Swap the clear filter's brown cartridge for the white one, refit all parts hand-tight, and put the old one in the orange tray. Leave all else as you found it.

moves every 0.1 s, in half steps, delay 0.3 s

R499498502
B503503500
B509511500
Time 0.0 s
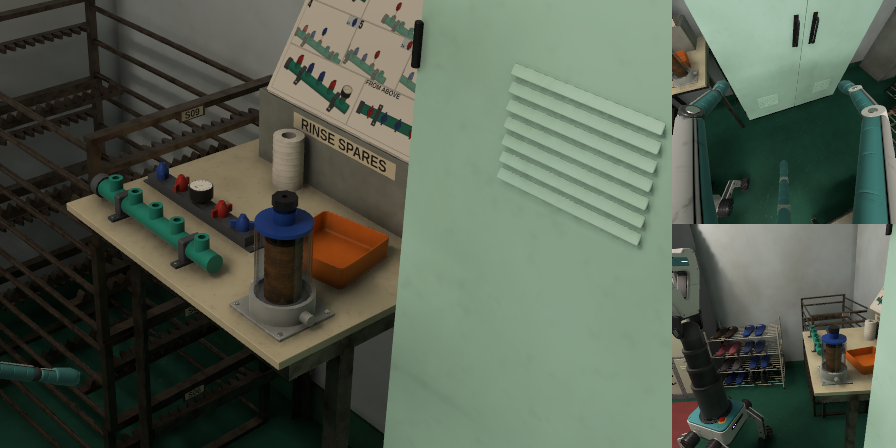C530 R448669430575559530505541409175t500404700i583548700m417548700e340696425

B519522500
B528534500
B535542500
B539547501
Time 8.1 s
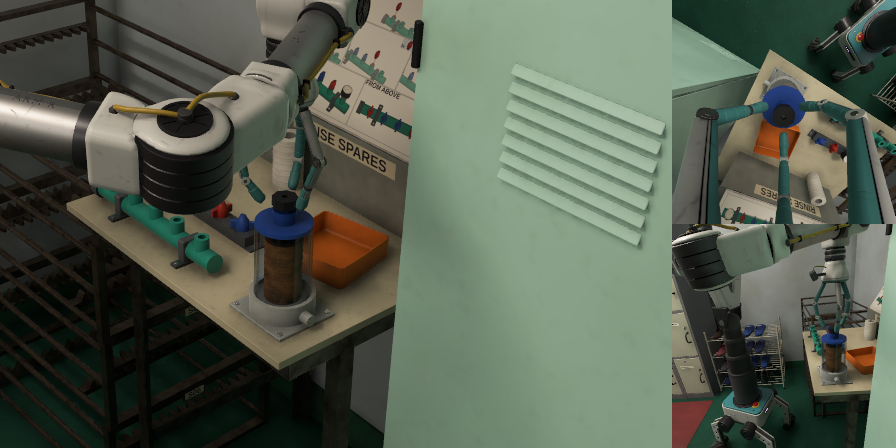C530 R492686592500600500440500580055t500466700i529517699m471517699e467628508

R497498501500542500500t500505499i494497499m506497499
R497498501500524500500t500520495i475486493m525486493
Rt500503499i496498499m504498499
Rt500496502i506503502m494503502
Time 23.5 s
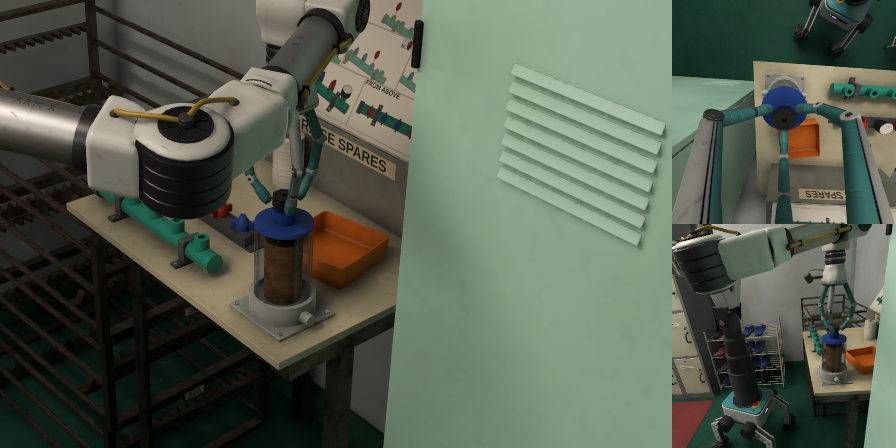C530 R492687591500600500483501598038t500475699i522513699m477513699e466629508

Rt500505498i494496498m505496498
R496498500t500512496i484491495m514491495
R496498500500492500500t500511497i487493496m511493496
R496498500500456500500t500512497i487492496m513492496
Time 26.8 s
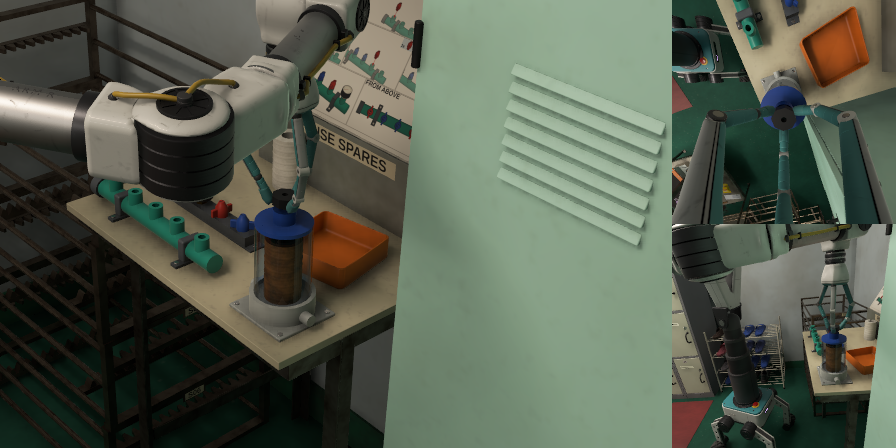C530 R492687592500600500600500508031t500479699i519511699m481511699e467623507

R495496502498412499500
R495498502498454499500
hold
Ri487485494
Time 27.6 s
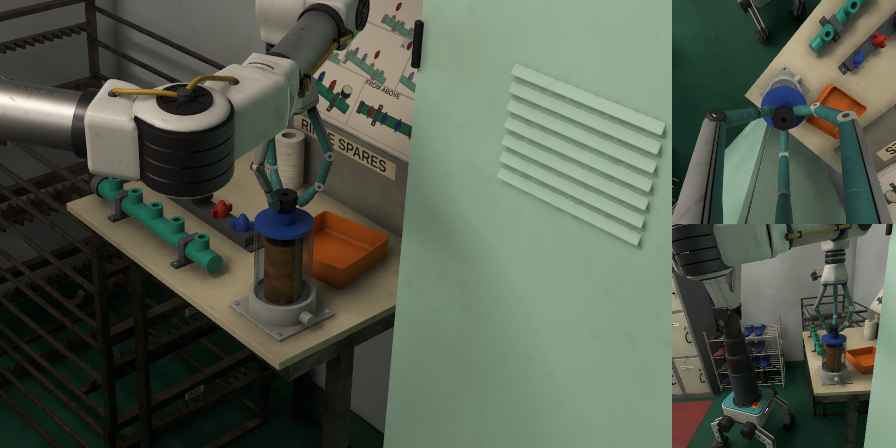C530 R492687592500600500557500582031t500479699i519511699m480511699e467623507

R496498500500548500500t500499500i501501500m499501500
R496498500500592500500t500498500i501501500m498501500
R497498501500624500500t500498500i502501500
R497496501500636500500t500496500i503502500m497501500
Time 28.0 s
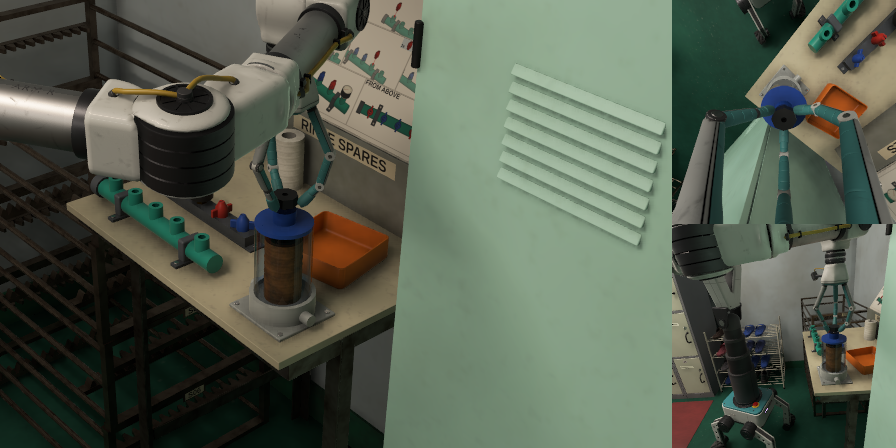C530 R492687592500600500560500580034t500477699i520512699m479512699e467623507

R497496501500640500500t500497500m498501500
R497498501501640498500
R497498501501640498500t500499500i501501500
R497498501500640500500t500499500i501500500m499501500
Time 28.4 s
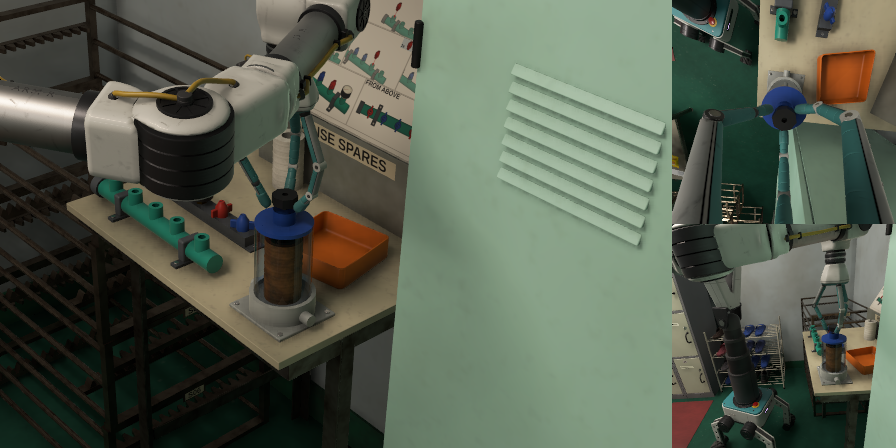C530 R492687592500600500597500522040t500473699i523513699m477513699e467624507

R497498501500640500500i501500500
R497498501500640500500i501500500e499500497
R497498501500640500500
R497496501500640500500
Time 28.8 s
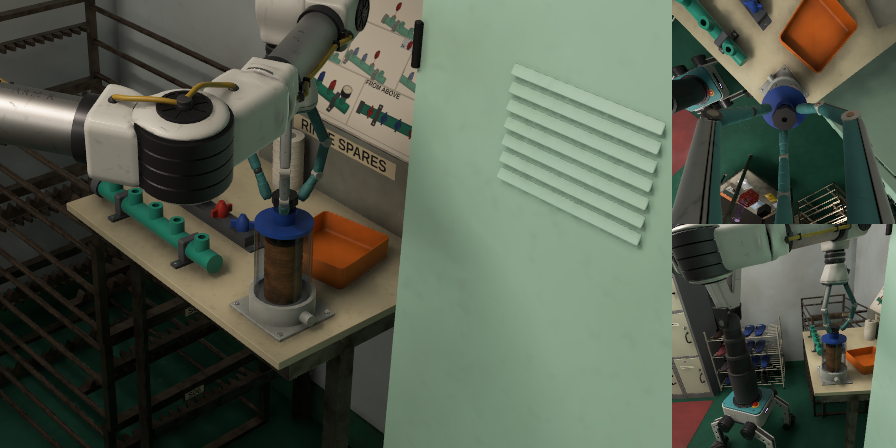C530 R492687592500600500582500443043t500472699i524514699m476514699e467625507

R497498501500640500500
R497498501498640499500
R497498501498640499500
R496496503498638499500
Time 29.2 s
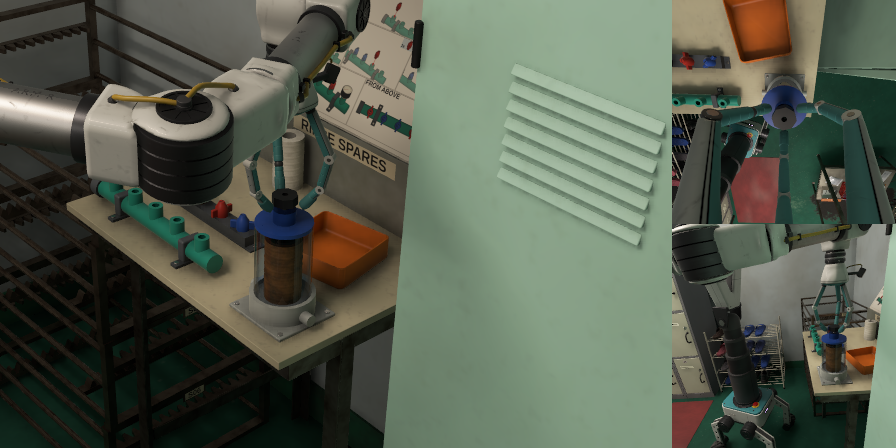C530 R492687591500600500514500401044t500472699i525514699m475514699e467625507

R497498501500638500500
R497498501501640498500
R497498501501640498500
R497498501500640500500
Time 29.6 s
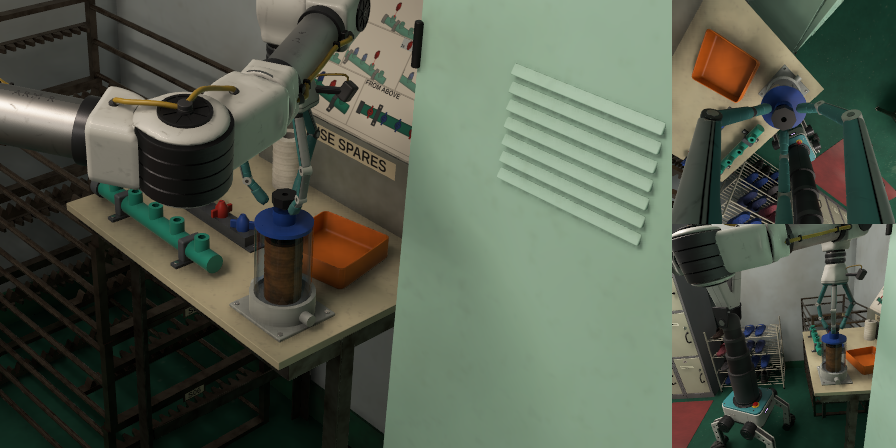C530 R492687592500600500436500423044t500472699i525514699m475514699e467626507

R497496501500640500500
R497498501500640500500
R497498501500640500500e500502500
R496498500500640500500
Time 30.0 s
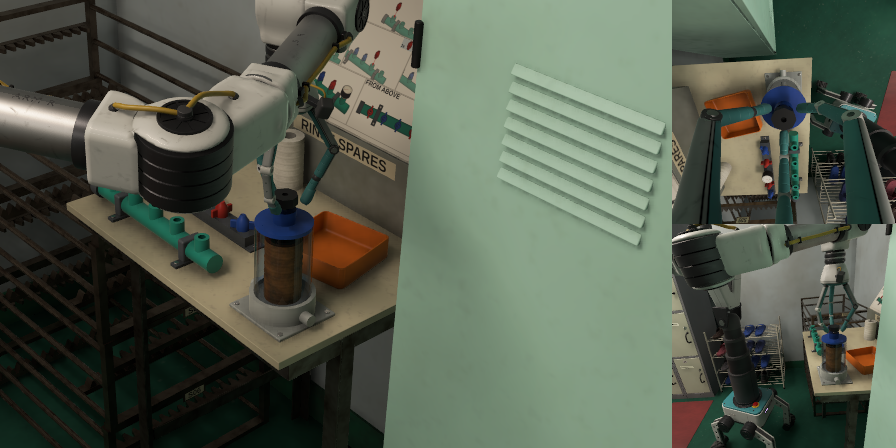C530 R492687592500600500400500495044t500472699i525514699m475514699e467627507

R497496501500640500500
R497498501500640500500t500502500i498499500m502499500
R497498501500640500500t500504500i496498500m504498500
R497498501500632500500t500504500
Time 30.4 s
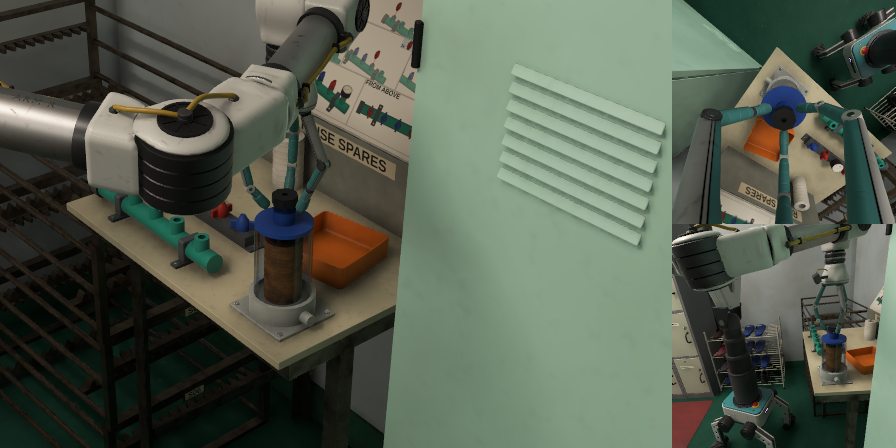C530 R492687592500600500429500570044t500472699i525514699m475514699e467628507

R497496501500594500500t500504500i496498500m504498500
Rt500504500i496498500m504498500
Rt500499500i496498500m504497500
Rt500504499i495497499m504497499
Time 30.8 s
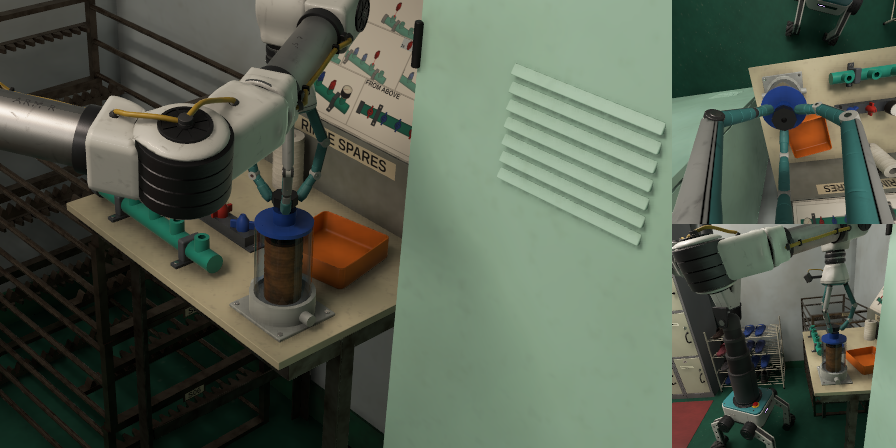C530 R492687592500600500501500600036t500476699i521512699m479513699e466629508

R496498503500500500500t500512496i485492495m513491495
R497498501500492500500t500520494i477487491m523486491
R497498501500454500500t500521493i474486489m525485489
R497496501500410500500m525486490
R496496503500376500500i476485490
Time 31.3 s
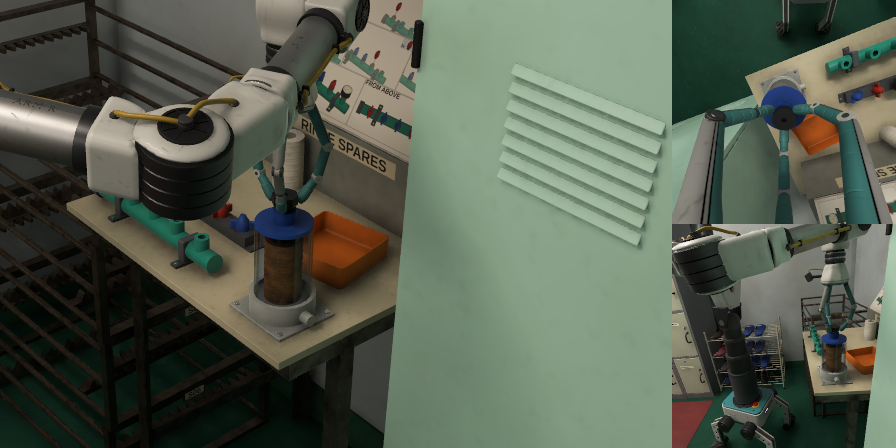C530 R492687592500600500514500599032t500477699i519511700m481511699e466630508

R496496503500364500500t500516495i480487492m522490492
R496496503500360500500t500513497i484489494m519493494
R496496503500360500500t500514496i483488493m520493493
R495496502500360500500t500516495i480486492m523491492
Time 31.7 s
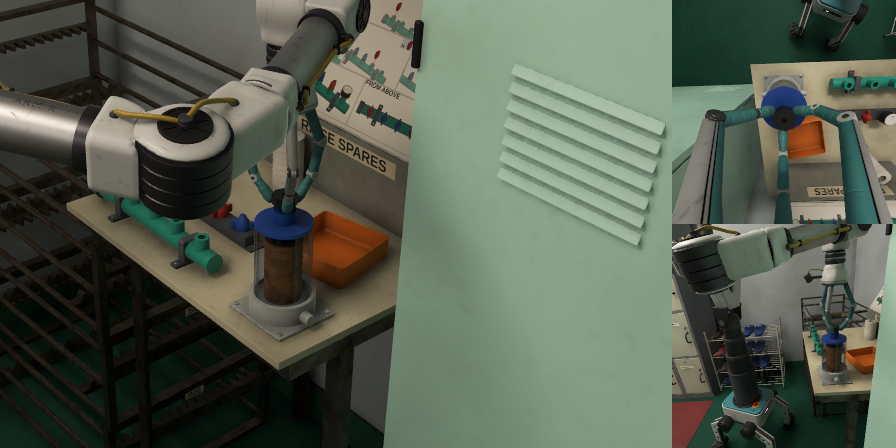C530 R492687591500600500473500596030t500478698i518511699m480509699e466629508

R496496500500360500500t500514496i483488493m520492493
R496496500501358498500t500513496i484489494m518493494
R496496500501358498500t500515496i481488493m521492493
R496496500500360500500t500518494i478486491m524490491e500488496
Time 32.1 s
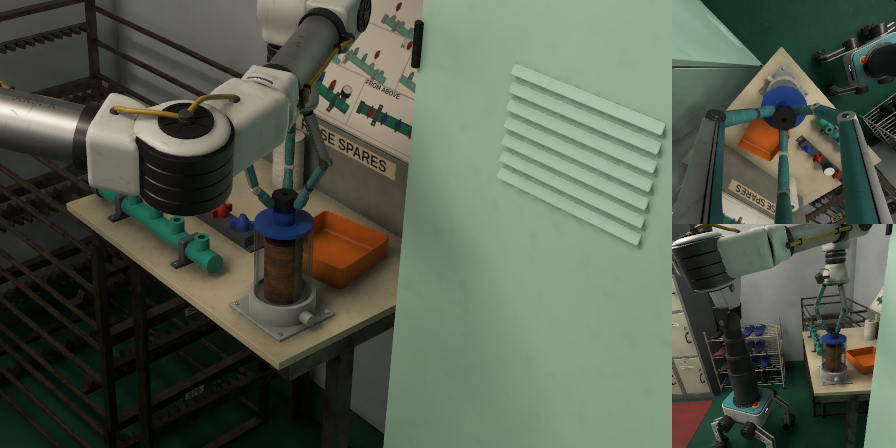C530 R492687592500600500411500545031t500478699i518511699m481510699e467628508

R496496500498360499500t500520494i476484490m526489490
R497496501498360499500
R496496500500360500500t500519494
R496496500500360500500
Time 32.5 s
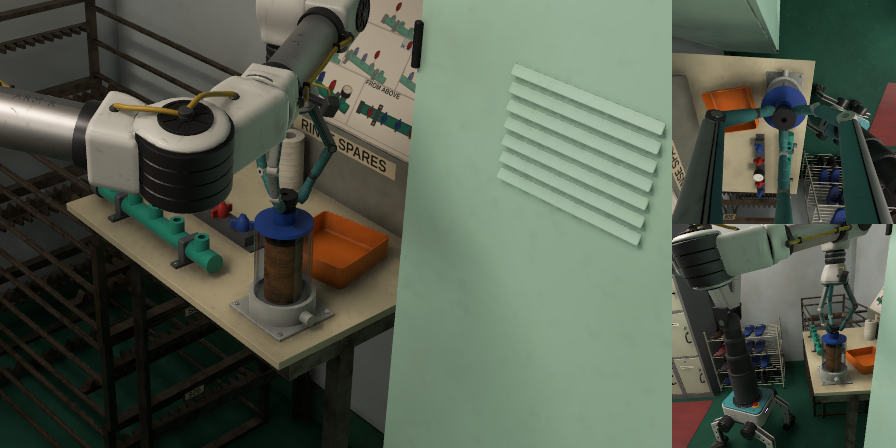C530 R492687592500600500407500464031t500478699i518511699m481510699e467627507

R496496500500360500500
R497496501500360500500
R497496501500360500500
R497496501500360500500
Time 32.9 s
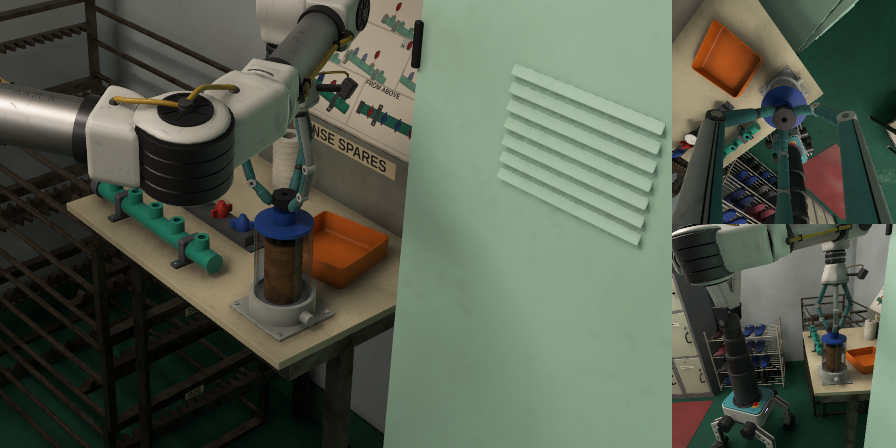C530 R492687592500600500463500407030t500478698i519511699m481510699e467625507

R497496501500358500500m526490490
R497496501500358500500
R497496501500360500500
R497496501500360500500
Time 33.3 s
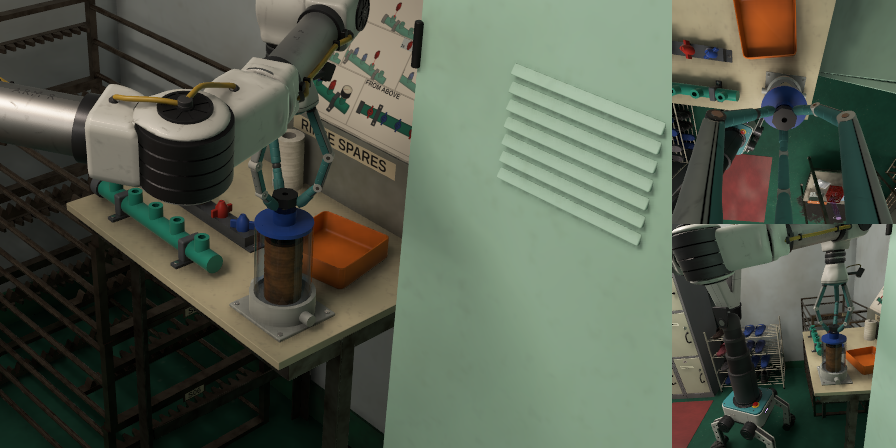C530 R492687592500600500553500415030t500478698i519511699m481510699e467625507

R497496501500360500500
R497496501500360500500
R497496501500360500500
R497496501500360500500
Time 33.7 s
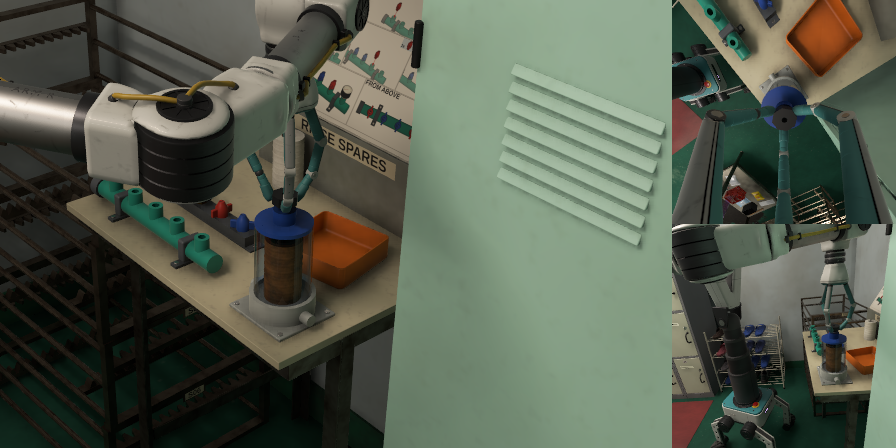C530 R492687592500600500596500472030t500479698i519511699m481510699e467624507

R497496501500366500500
R496496503498404499500
hold
Ri476483489m527491490
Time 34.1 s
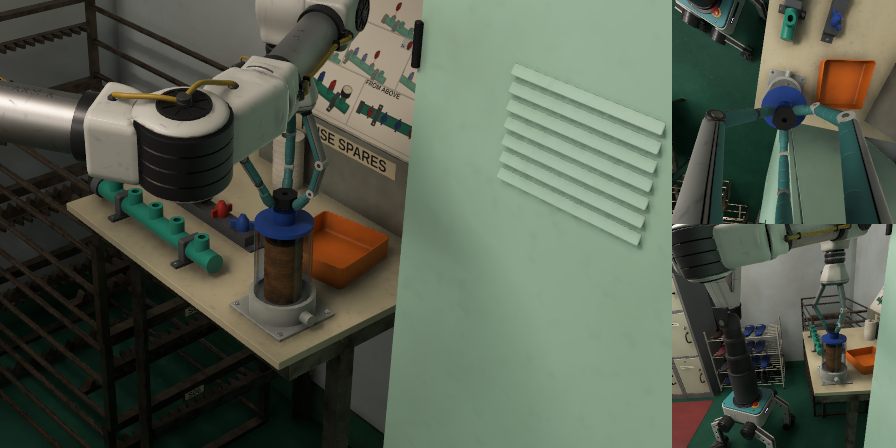C530 R492687591500600500586500552030t500479698i519511699m481510699e467624507

hold
R497496501500500500500
hold
hold
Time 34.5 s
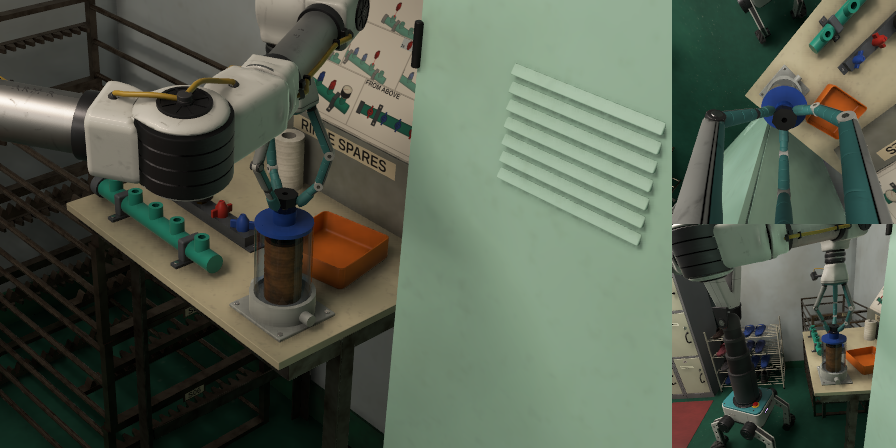C530 R492687591500600500557500582030t500478698i519511699m481511699e467623507

R496496503500502500500t500514496i481488492m520492493
R496496503500510500500t500505499i493496498m507497498
R496496503500548500500t500499500i500501500m499500500e500494496
R496496503500592500500t500499500i501501500m499501500
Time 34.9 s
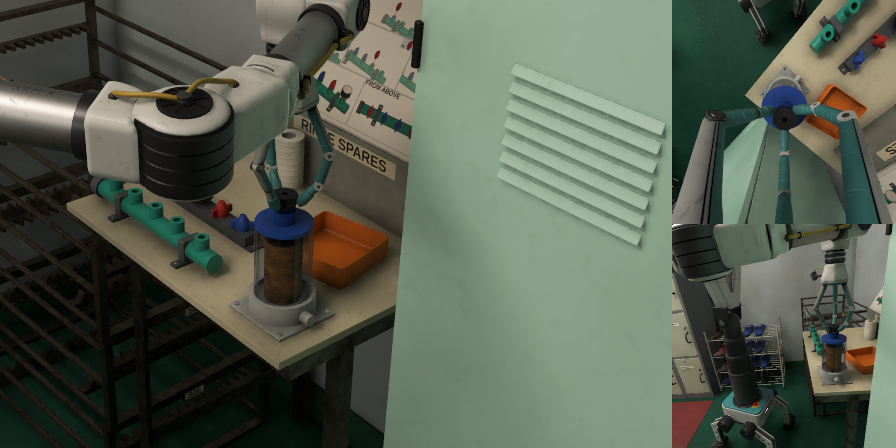C530 R492687591500600500557500582030t500479698i519510699m482511699e467623507

R496498503500624500500t500499500i501501500m499501500
R497498501500636500500t500498500i502501500m498501500
R496498500500638500500t500497500i502502500m497501500
R496498500500640500500
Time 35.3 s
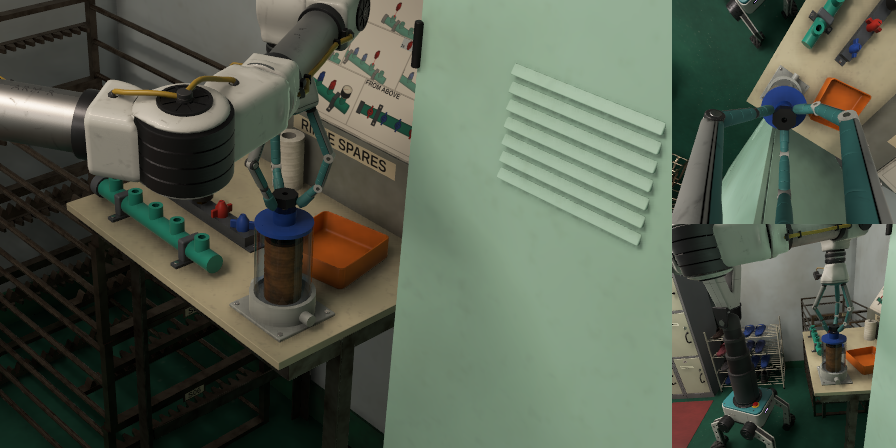C530 R492687592500600500574500567034t500476699i521511699m480512699e467623507

R497496501500640500500i502502500m498501500
R497498501500640500500t500499500m498500500
R497498501500640500500t500498500m498500500
R497498501498638499500
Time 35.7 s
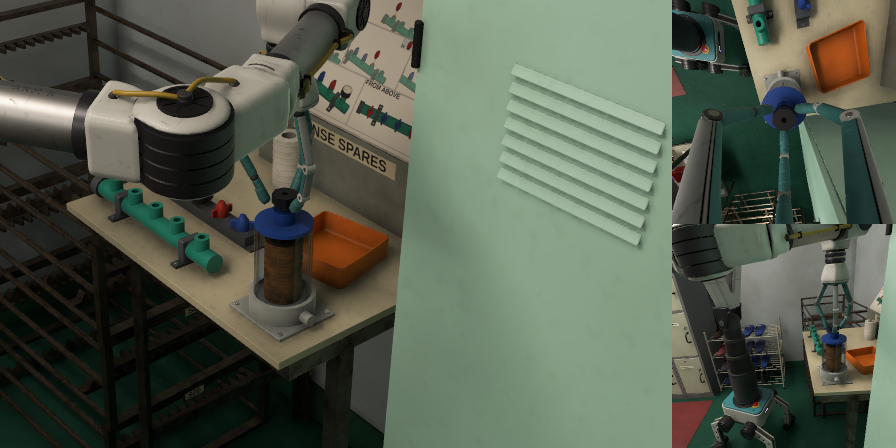C530 R492686592500600500600500492040t500474699i523513699m478514699e467623507

R497498501498638499500
R497498501499638497500
R497498501501640498500
R497496501501640498500
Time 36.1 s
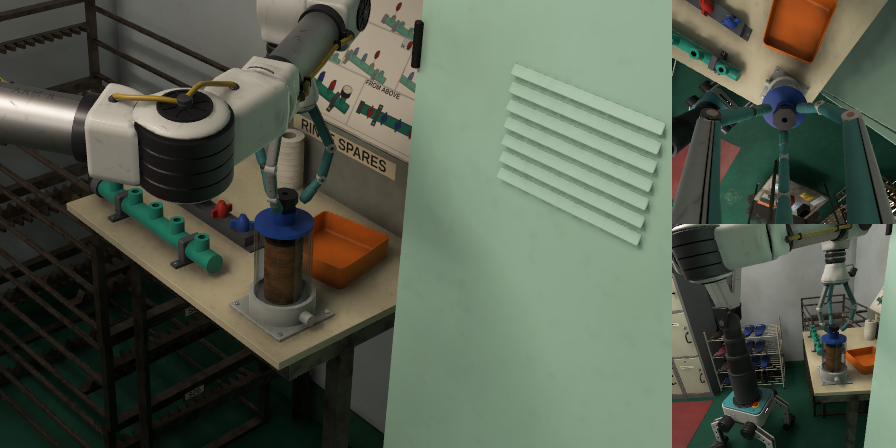C530 R492687592500600500562500421044t500472699i525514699m475514699e467624507

R497496501500640500500
R497498501500638500500
R497498501500638500500e499500497
R496498500500640500500t500501500i498499500m502499500
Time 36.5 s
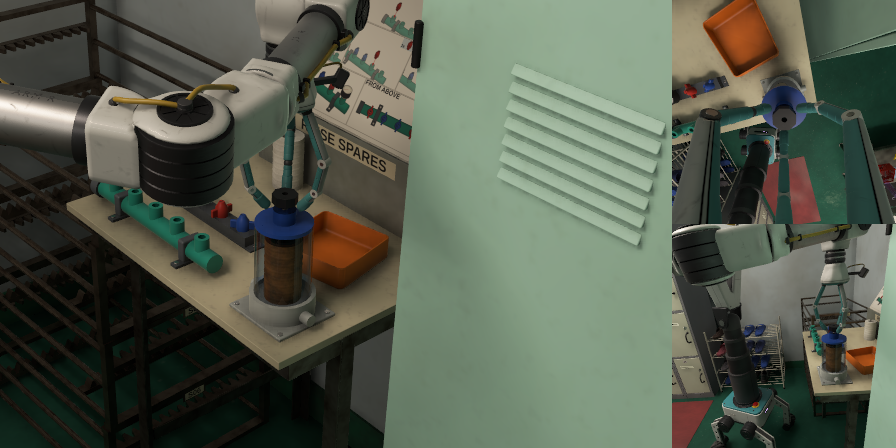C530 R492686592500600500474500403044t500471699i525514699m475514699e467626507

R497496501500640500500t500503500i496498500m504498500
R497498501500632500500
R497498501500592500500t500503500i496498500m504498500
R497498501498550499500t500503500i496498500m504498500
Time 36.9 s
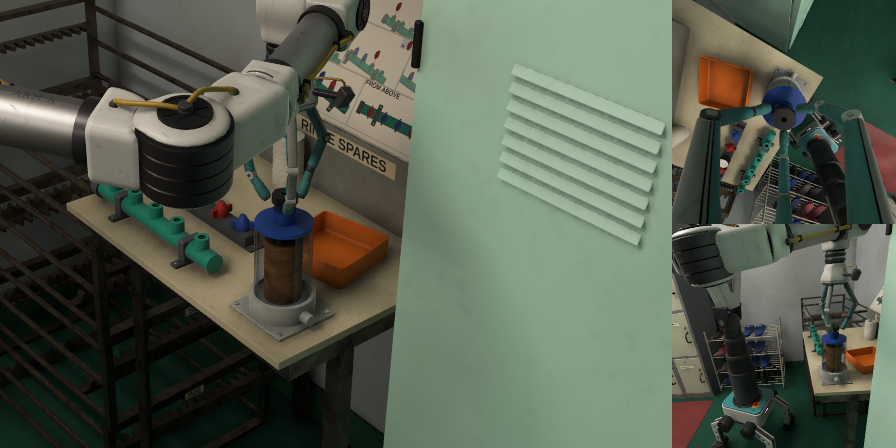C530 R492686592500600500417500444044t500472699i524514699m476514699e467626507

Rt500503501i496498500
Rt500499501i500501500m499500500
R497498501t500506498i490495497m509494497
R497498501500492500500t500513495i480490493m518489493
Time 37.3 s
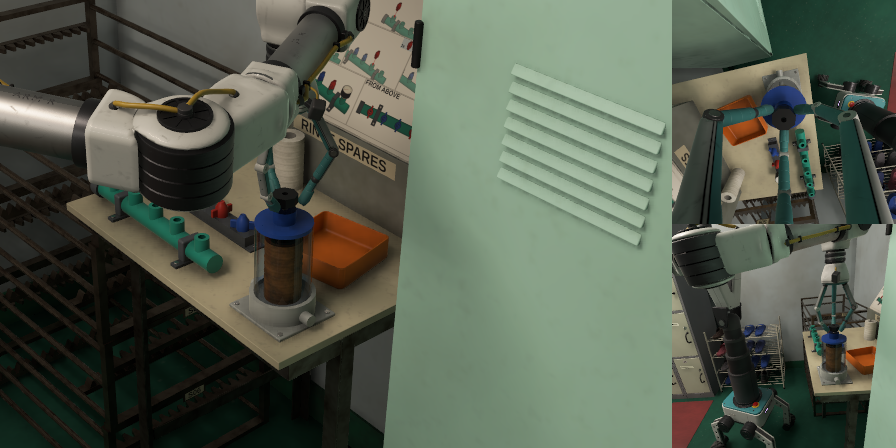C530 R492687592500600500400500502035t500475699i520511699m480512699e467627507

R497498501500456500500t500513496i481489493m518489494
R497496501500414500500m519490493
R496496503500382500500i482490493
R496496503500370500500i481490493m520490493
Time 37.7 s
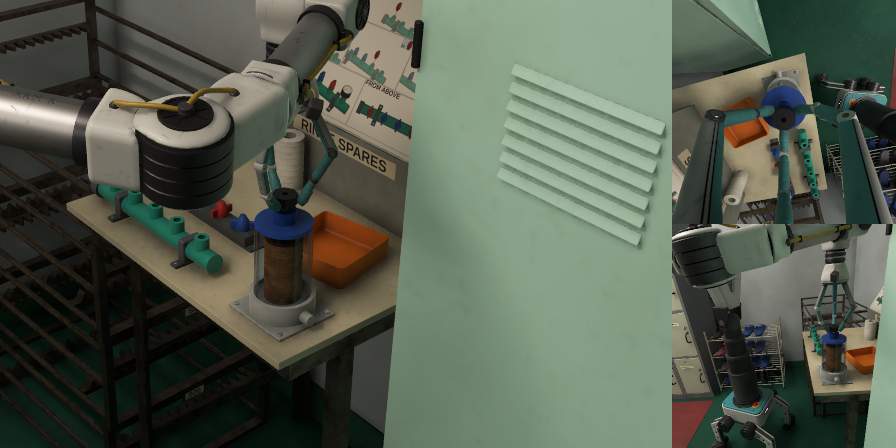C530 R492687591500600499400500503031t500477698i519510699m481511699e467627508

R496496503500368500500t500513496m520489493
R496496503500368500500i480489493m521489493
R495496502500368500500t500514496i478488492m522488492
R495496502500368500500t500516495i476487490m525486490
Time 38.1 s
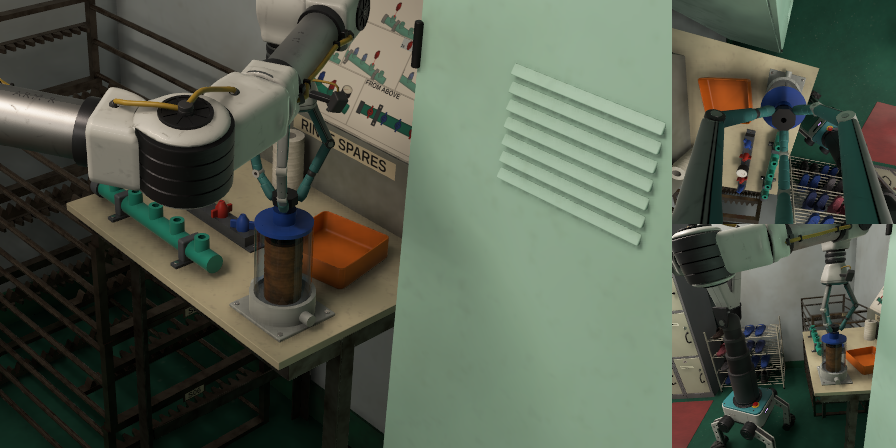C530 R492687591500600499415500448031t500478698i519510699m481511699e467626508

R496496500500368500500t500517495i474486490m526486490
R496496500500368500500
R496496500500366500500
R496496500500366500500
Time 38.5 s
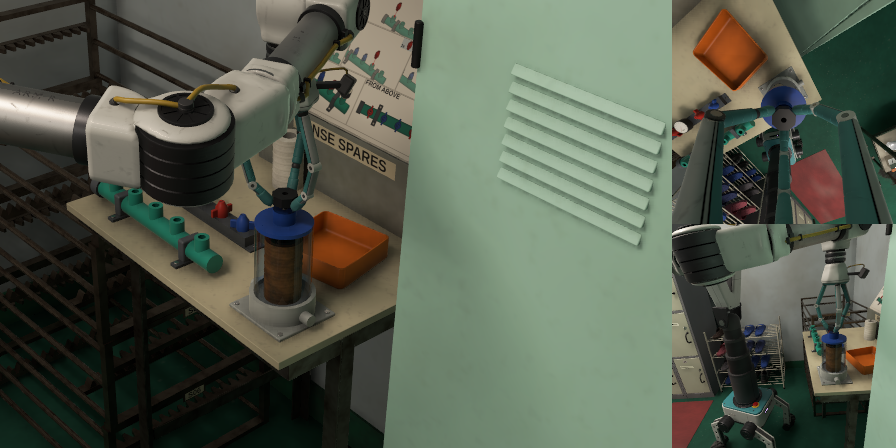C530 R492687592500600500476500403030t500478698i519510699m482511699e467625508

R496496500500368500500
R496496500500368500500
R497498501499368502500i473488490m525485490
R497498501499368502500
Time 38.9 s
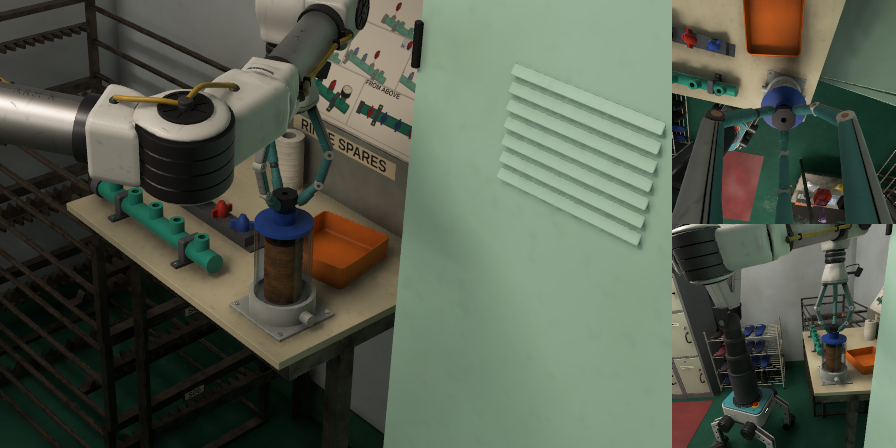C530 R492686592500600500552500415030t500478698i519510699m482511699e467625507

R497498501500368500500
R497498501500374500500
R497496501500410500500e499492493
hold
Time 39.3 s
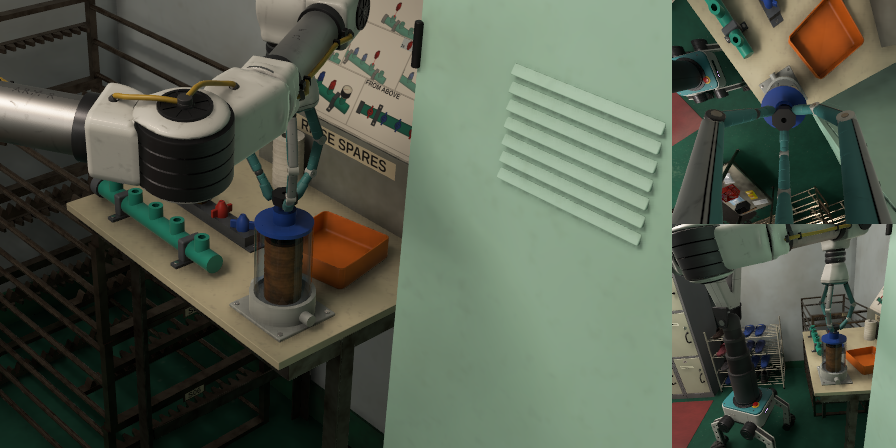C530 R492686592500600500597500476030t500478698i519510699m482511699e467624507

hold
hold
hold
R496498500500498500500
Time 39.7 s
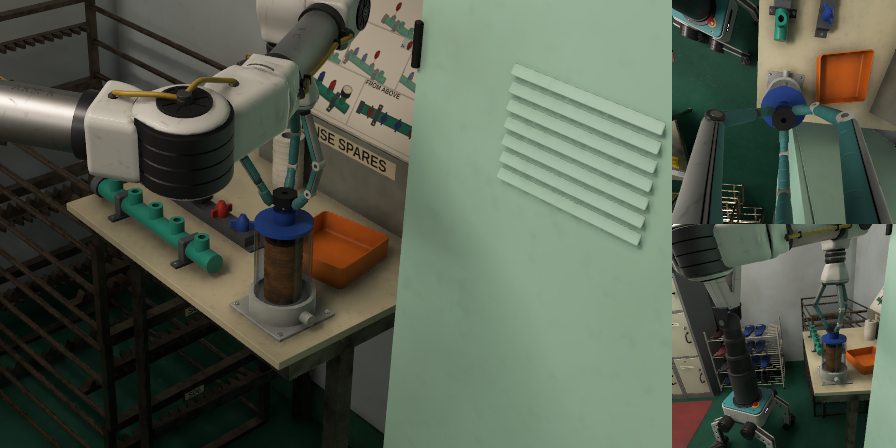C530 R492686592500600500594500534030t500478698i518510699m481511699e467623507

R496496500500484500500
R496492500500470500500
R497488501498458499500
R497484501498456499500
R497484501500460500500
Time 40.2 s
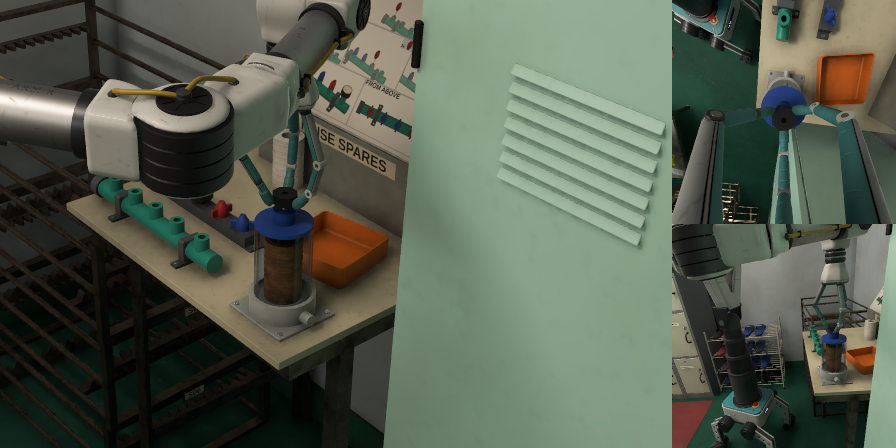C530 R492686592500600500593500537030t500478698i518510699m482511699e467623507

R497484501500464500500
R497484501500468500500t500516495i473489489m526485489
R497486501500478500500
hold
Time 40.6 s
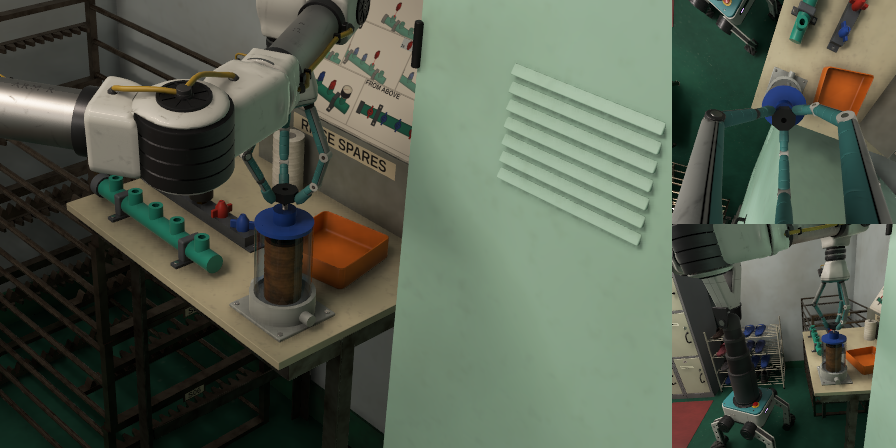C530 R492684592500600500581500558030t500478698i518510699m481511699e467622507

hold
hold
hold
R495470502i474488490m527487490
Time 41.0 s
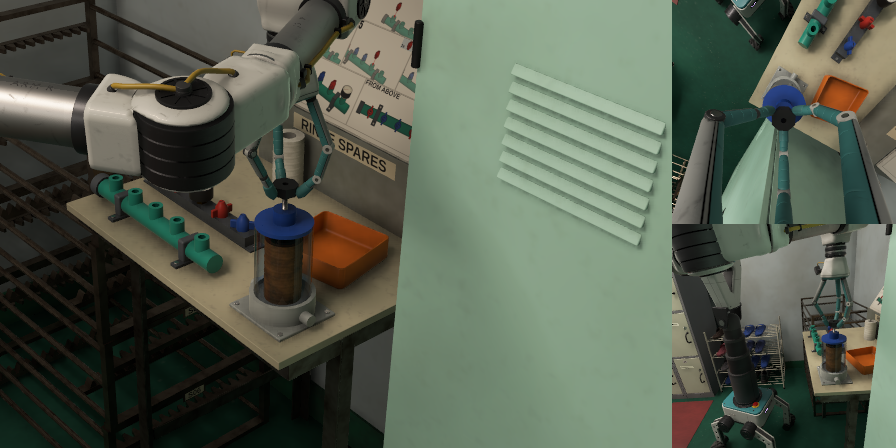C530 R492683592500600500572500570030t500478698i518510699m481510699e467621507

R492444503501504498500
R476422509501516498500
R454426514500530500500
R428448522499546502500
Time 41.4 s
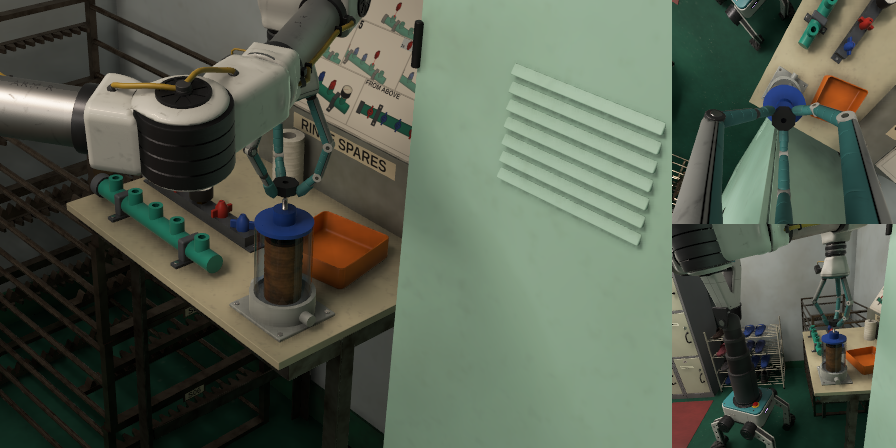C530 R492681592500600500572500569030t500478698i518510699m481511699e467621507

R412476527499558502500
R404514530499564502500
R410542528500566500500
R423568524500568500500
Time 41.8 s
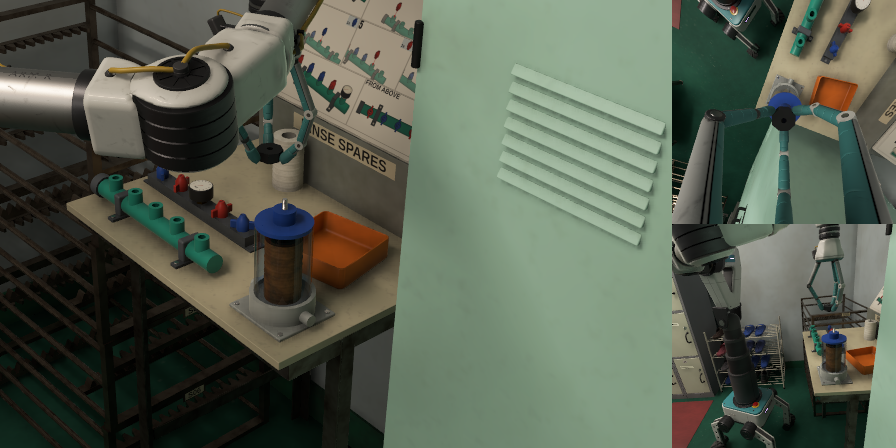C530 R484670594500600500584500555030t500478698i518510699m481511699e467616509

R438582520500568500500
R450594517499568502500
R461600513501566503500
R472610509502566501500t500515496m527486489
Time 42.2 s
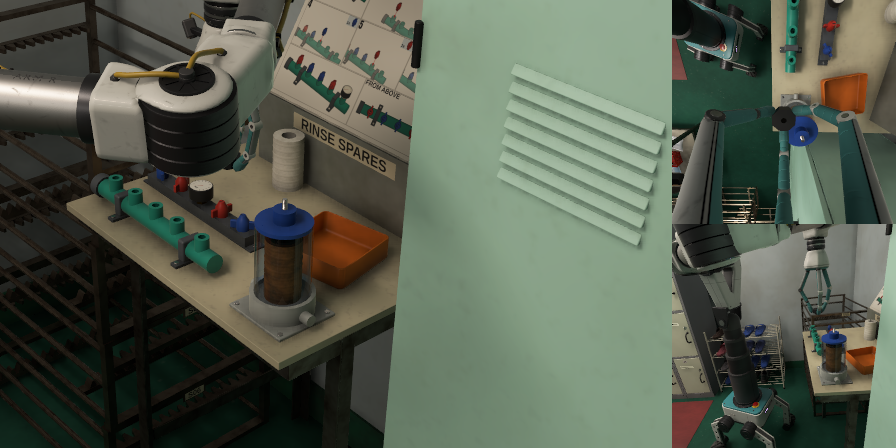C530 R469679599500600500599500513030t500478698i518510699m481511699e468621512

R480616506502562501500
R488624503500544500500e492556494
R492628503500526500500
R496622503
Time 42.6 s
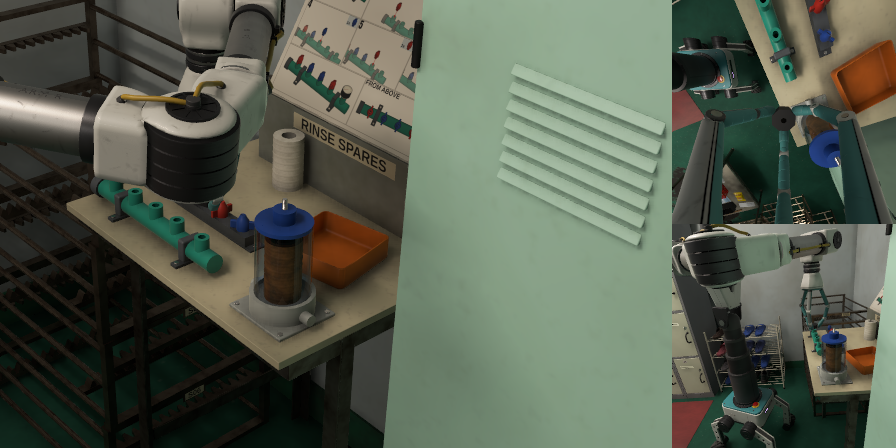C530 R464695601500600500598500479030t500478698i518510699m481511699e468628512

R497612501
R498590499
R498568499
R497540501
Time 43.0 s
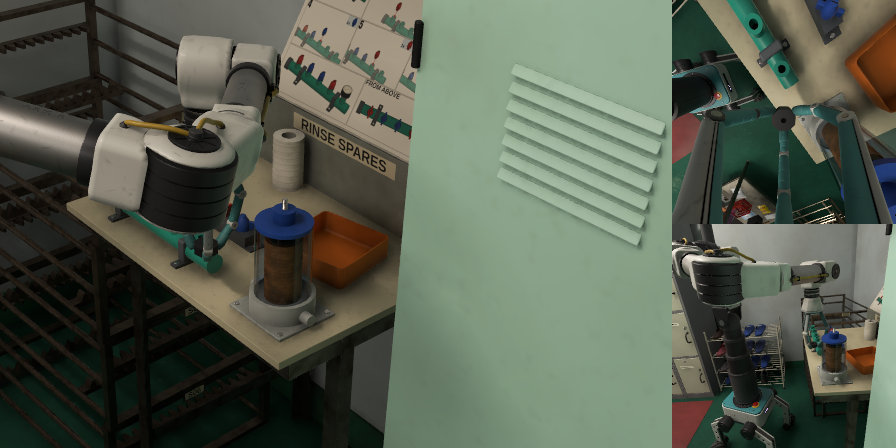C530 R463717601499600500593501463030t500478698i518510699m481511699e466637513

hold
R497502501
hold
hold
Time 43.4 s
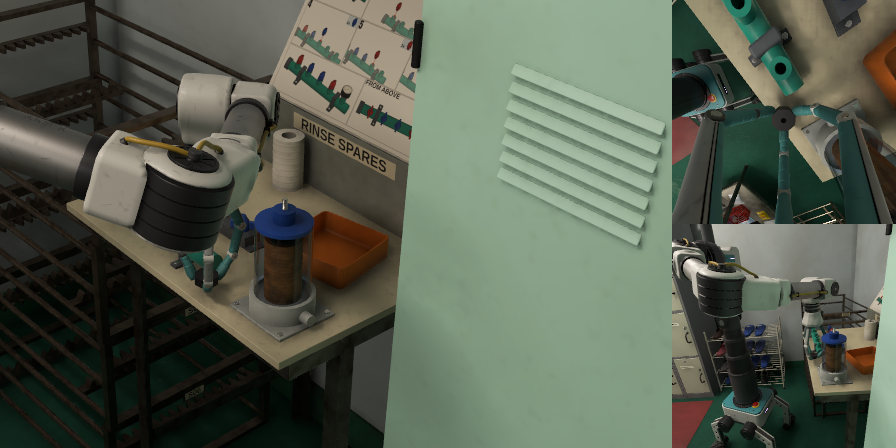C530 R463728601499600500593501464030t500478698i518510699m481511699e465644513

R498508499
R498520499501500498500t500511497i479492493m521490492
R498522499t500504499i493497498m507496498
R499514502t500499500i501500500m499500500
Rt500499500i501500500m499500500
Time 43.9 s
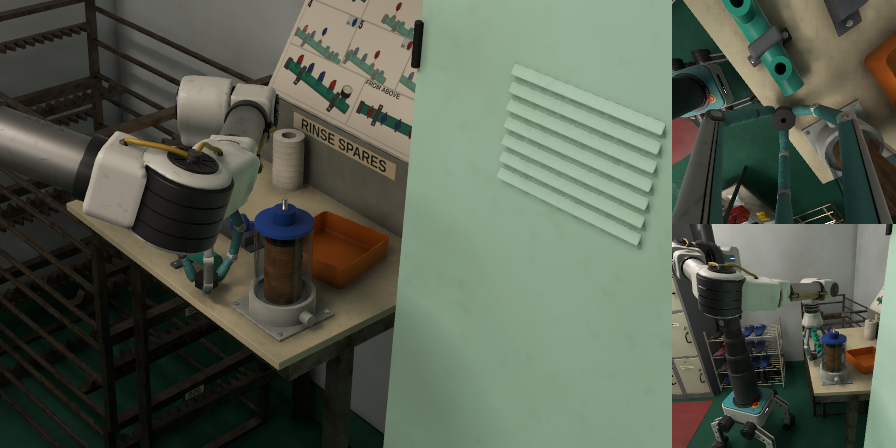C530 R463729601499600501593501464030t500478698i518510699m481511699e465644513

R497500501t500498500i501501500m499501500
Rt500498500i501501500m499501500
Rt500494500i506504500m495503500
Rt500493501i507504500m494504500
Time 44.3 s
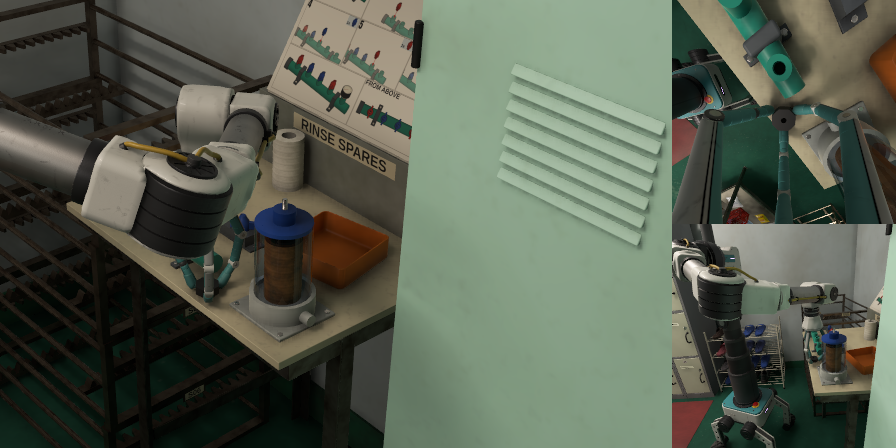C530 R463732601500600501593500464034t500476698i520511699m479512699e464645513

Rm495503500
R497496501i503502500
R497476501
R497450501t500499500m499500500
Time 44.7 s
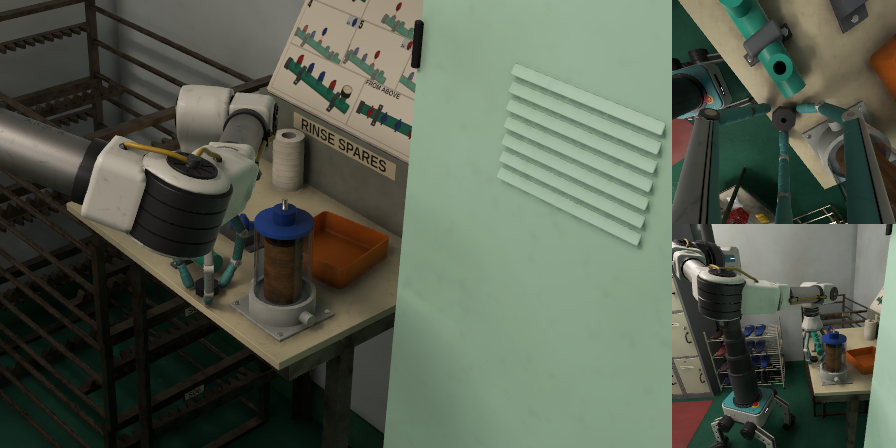C530 R463732601500600501593500464048t500469699i526515699m474515699e464645513

R499416502
R499390502t500498500i502501500m498501500
R500374500498504499500t500493500i506504500m494504500
R500368500498510499500t500488500i511506500m489506500
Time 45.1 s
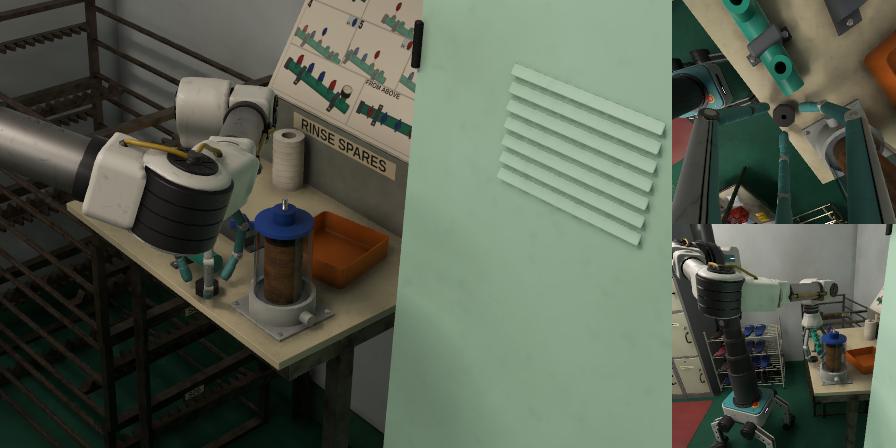C530 R463728601500600501593500464052t500468699i528516699m472516699e465644512

R508368497499524502500t500484500i514508500m486508500
R520370494499540502500t500483500i515509500m485509500
R541378488499552502500t500485500i514508500m486508500
R559388483498556499500
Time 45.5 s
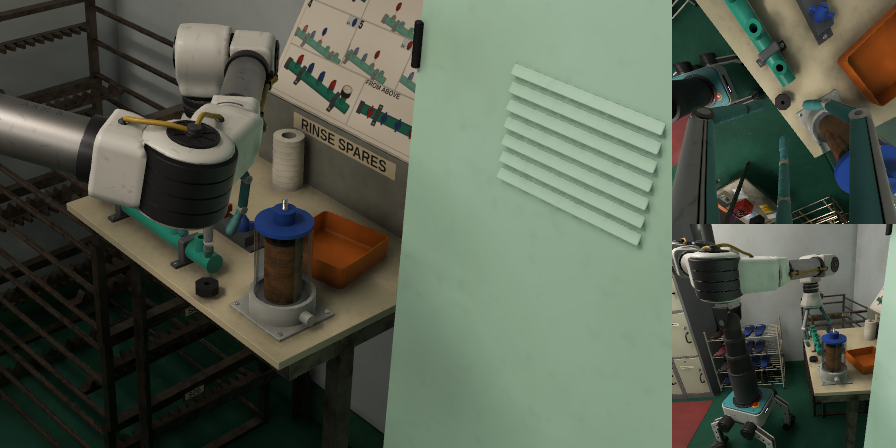C530 R464707601501600501592500460071t500458699i536521699m464521699e466635512

R578408475498556499500
R593428471498556499500
R597462468500552500500
R592496472500546500500
